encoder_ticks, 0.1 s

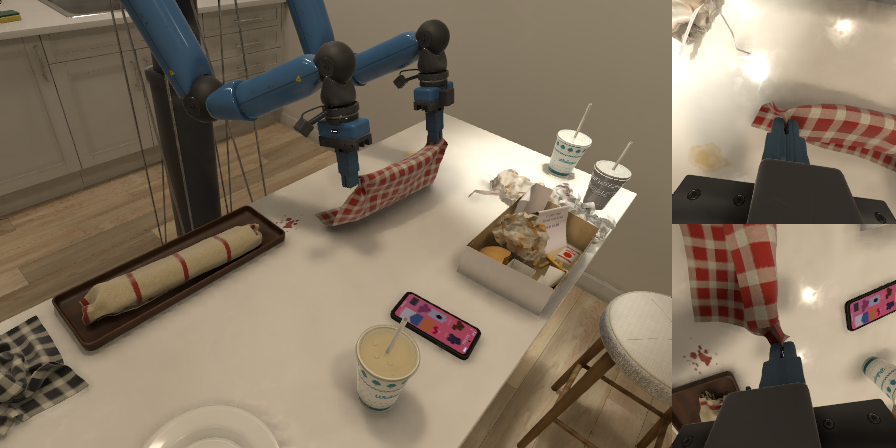R joints -20 25 97 -6 -105 -73, 593 -50 1084, 30 0 -95, 95 1 30, 2. L joints 6 21 103 2 -107 -8, 596 261 1083, 30 -1 -95, -6 -100 -1, 3. Torso joints 808. Base. Camera 1043 -637 1560, -49 61 -63, 73 68 9
1818,2332,3154,1980,849,1219,2,2117,2292,3216,2074,835,1953,3,808,0,0,2048

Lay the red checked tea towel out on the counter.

1828,2363,3078,1985,881,1214,3,2112,2320,3145,2071,870,1955,4,808,0,0,2048
